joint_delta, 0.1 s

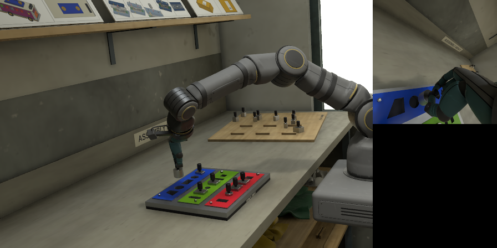R joints -23 49 40 64 -65 91 114, 497 287 80, 1 -3 -100, 64 -77 3, 3, tips 14 27 91, 15 48 92, 6 37 53. Torso joints 442. Base. Camera -130 1218 433, 52 -83 -21, -85 -51 -10

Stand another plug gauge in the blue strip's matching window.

R492519490506493479520497t501506497i501495497m500501499 B500500500
